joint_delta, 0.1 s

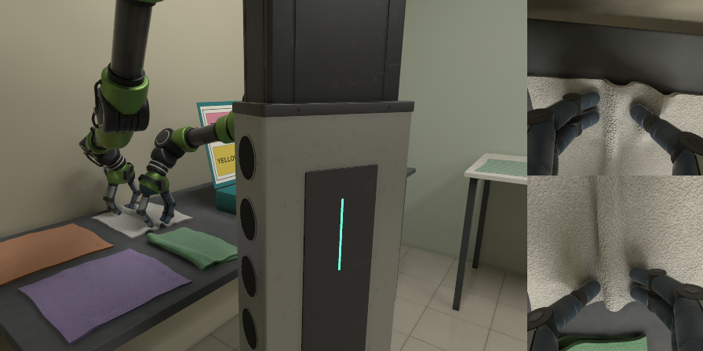R joints -40 31 44 41 -71 90, 472 193 19, 1 -1 -100, 46 -89 1, 31, tips 0 -25 145, 12 24 147, -12 23 147. L joints 13 29 48 40 -70 93, 641 281 19, -1 2 -100, 46 -89 -2, 32, tips 0 25 145, 12 -25 146, -12 -24 147. Torso joints 704. Base. Camera -583 299 399, 89 -38 -23, -40 -92 0

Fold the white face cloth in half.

R500502492500503497481t500513495i500490497m500490497 L500502492500503497481t500487496i500511497m500512497 B500500500
